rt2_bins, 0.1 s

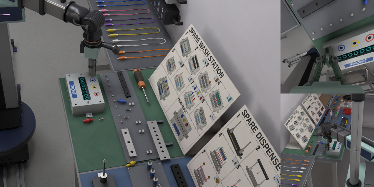R 444 457 61, 0 0 -100, 94 -35 0, 8. Base. Camera 1760 216 1137, -71 25 -66, 25 96 9

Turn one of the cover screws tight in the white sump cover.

0 128 128 128 128 128 86 255 128 128 128
